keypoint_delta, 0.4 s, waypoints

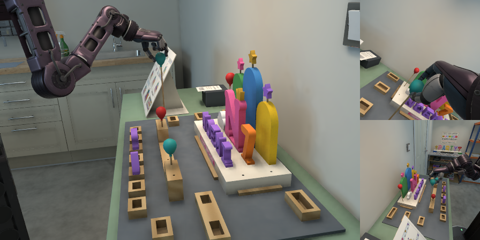R -76 160 1033, 31 93 22, 93 -34 13, 18, tips 13 18 104, 13 59 105, 5 38 53, -8 35 47, -18 35 43. Base. Camera 463, -2 36 93, 100 6 0

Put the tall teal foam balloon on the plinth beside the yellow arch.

R544498422515495503487505499t501510498i501490497m500500500r500501499l500500499
